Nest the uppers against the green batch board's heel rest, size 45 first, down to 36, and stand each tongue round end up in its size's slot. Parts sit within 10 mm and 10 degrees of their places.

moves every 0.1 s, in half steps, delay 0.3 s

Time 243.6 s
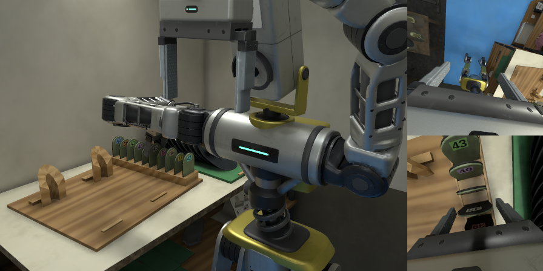C518 R452632594475596516554500584089e433568522 L501527365500600500422500563110e564502383

R500478500500500500490
R500454500
R502432501
R502416501
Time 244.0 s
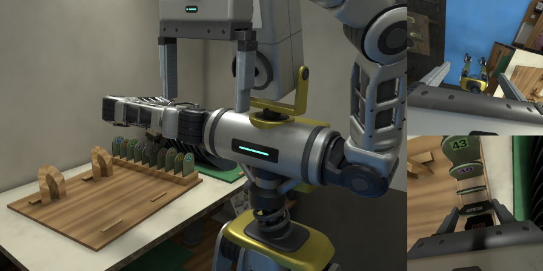C518 R452632594475596516554500584075e433568521 L501527365500600500422500563110e564502383

R500404500
R500398500
R500396500
R500404500
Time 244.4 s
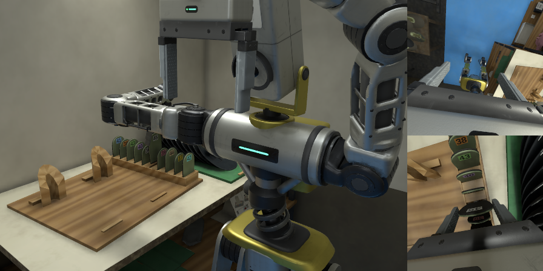C518 R452621594475596516554500584075e433568521 L501527365500600500422500563110e564502383

R500434500
R499468502
R499484502
R500486500
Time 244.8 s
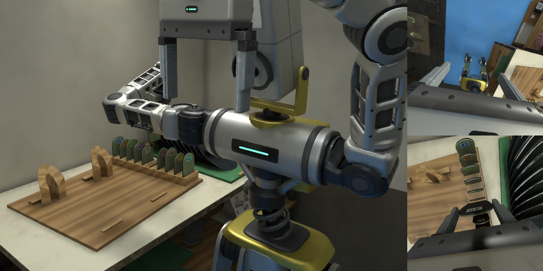C518 R452599594476596516554500584075e435568524 L501527365500600500422500563110e564502383

R500486500
R500486500
R500486500
R500486500
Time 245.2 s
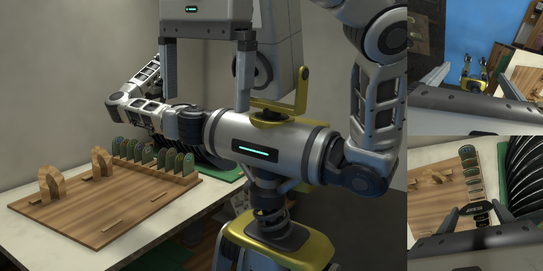C518 R452591594475596516554500584075e437567526 L501527365500600500422500563110e564502383

R500484500
R500484500
R498486499e506494502
R499486502e501482498 Le503498499
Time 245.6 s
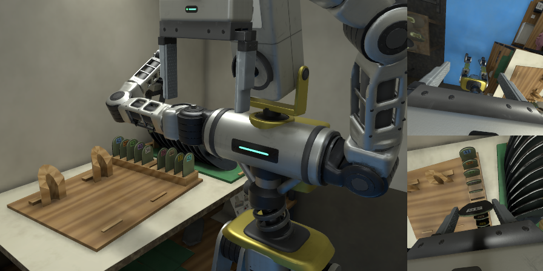C518 R452588594475596516554500584075e437567527 L501527365500600500422500563110e564502383

R500486500e499476497 Le501502498
R498480499e502474496
R502472501e502466496 Le501500498
R504472502e504468500
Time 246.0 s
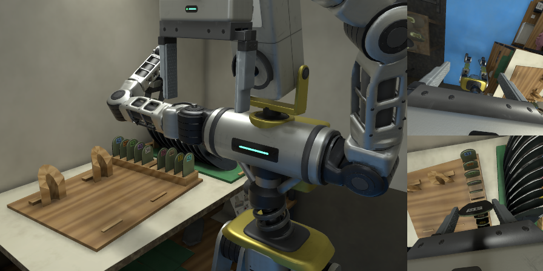C518 R452585594475596516554500584075e438566527 L501527365500600500422500563110e565501383

R504472502e504474500
R504474502e506480502
R504486502
hold
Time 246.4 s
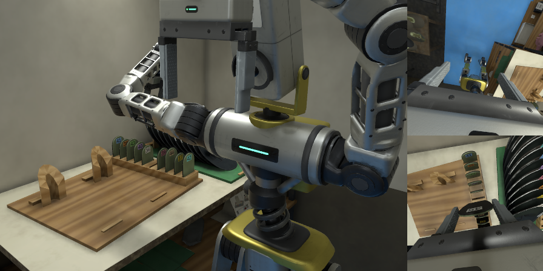C518 R451581594475596516554500584075e438561527 L501527365500600500422500563110e564502383

hold
hold
B497500500
B490500500
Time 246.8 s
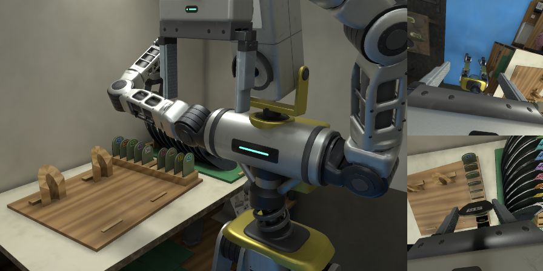C518 R452578594475596516554500584075e439558527 L501527365500600500422500563110e564502383

B481500500
B473500500
B465500500
R500500500 B457500500
B450500500
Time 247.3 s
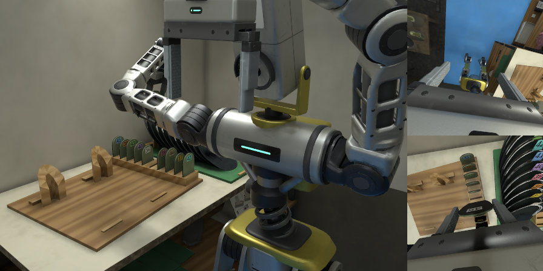C518 R454578597475596516554500584075e441558530 L503527368500600500422500563110e567502386

B445500499
B440500499
B436500500
B432500500
